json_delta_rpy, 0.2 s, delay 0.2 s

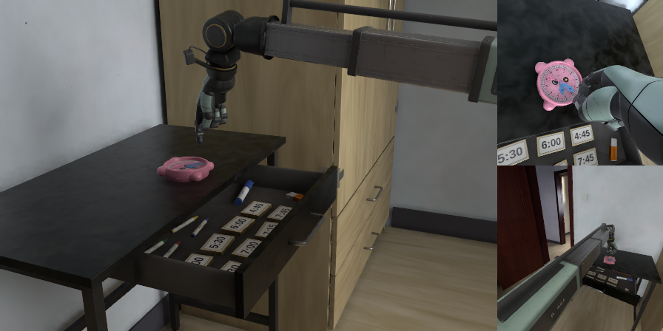R 626 513 201, -32 -2 -95, 94 8 -32, 0, tips 33 78 95, 29 110 121, 6 40 64, -10 38 58. Camera -449 830 521, 89 -33 -33, -35 -94 -2

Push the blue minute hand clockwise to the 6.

{"arm": {"position": {"x": 2.5, "y": 3.9, "z": -16.2}}}
